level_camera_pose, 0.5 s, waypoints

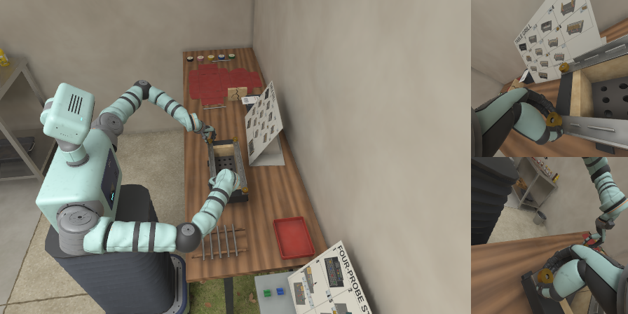R -90 1033 788, 0 100 0, -51 0 86, 22, tips 13 22 104, 19 57 104, 5 57 105. L -134 1031 1124, 0 100 0, -61 0 -79, 22, tips 13 -22 104, 20 -56 105, 5 -57 104. Base. Camera 2026, 0 72 70, 100 0 0
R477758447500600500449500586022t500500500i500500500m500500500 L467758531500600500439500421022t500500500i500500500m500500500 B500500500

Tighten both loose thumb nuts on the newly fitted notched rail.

R478758447500600499497501600006t501509498i500495499m500496499 L467758531500600499409499459006t500486496i499504499m500504499
